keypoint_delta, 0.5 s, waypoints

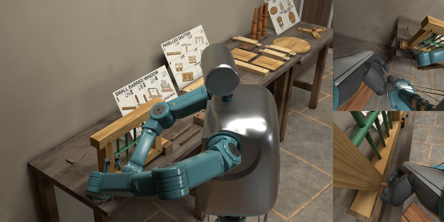R -229 1341 1554, -75 65 14, 55 50 67, 9, tips 18 30 106, 18 65 108, 6 44 73. L -171 1097 1223, 63 59 51, 76 -59 -26, 9, tips 18 -30 106, 18 -64 108, 6 -44 74. Base. Camera 1387, 0 52 85, 100 0 0

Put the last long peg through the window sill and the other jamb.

R516500489503502501497498495t500499501i500500500m500500501 L500500500497503501504497499t500500500i500500500m500500501 B500500500
